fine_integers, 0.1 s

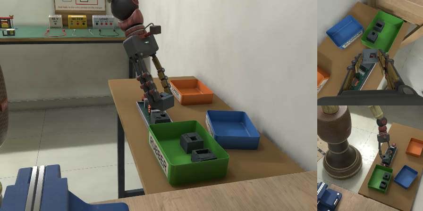R 710 -173 130, 36 -41 -84, -75 -66 0, 51. Camera 580 -1003 451, 14 91 -40, 99 -13 4
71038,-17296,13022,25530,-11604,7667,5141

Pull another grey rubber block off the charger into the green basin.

70894,-19514,13683,26744,-9598,8130,4238
